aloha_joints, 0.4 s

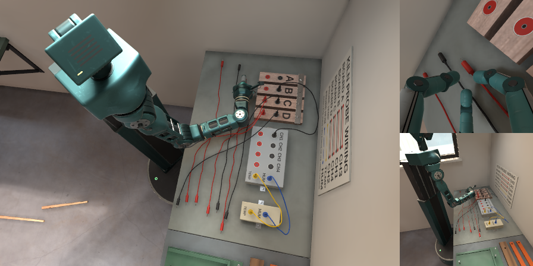R joints -61 7 90 84 -69 95, 114 467 55, -43 59 -68, 46 -51 -73, 24, tips 0 -20 153, 18 10 153, -17 10 152. Torso joints 666. Base. Camera 550 -42 1247, -33 15 -93, 70 70 -14
[-1.057, 0.120, 1.565, 1.468, -1.206, 1.663, 0.16, 0.000, -0.020, 0.153, 0.018, 0.010, 0.153, -0.017, 0.010, 0.152, 0.666, 0.000, 0.000, 0.000]

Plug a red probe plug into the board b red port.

[-1.065, 0.099, 1.513, 1.556, -1.128, 1.614, 0.16, 0.000, -0.020, 0.153, 0.018, 0.011, 0.153, -0.017, 0.010, 0.152, 0.666, 0.000, 0.000, 0.000]
